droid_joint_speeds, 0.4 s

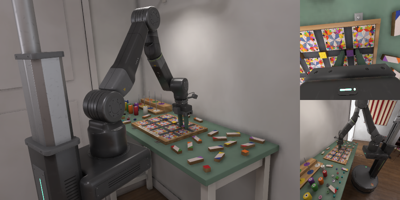R joints -5 49 96 -3 31 24, 545 -26 30, 8 -2 -100, -28 -96 0, 34. Torso joints 475. Base. Camera -456 -707 478, 72 66 -24, 66 -75 -6

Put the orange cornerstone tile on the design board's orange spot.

[0.05, -0.09, 0.03, 0.00, 0.04, -0.05, 0.69, 0.000, 0.000, 0.000, 0.000]
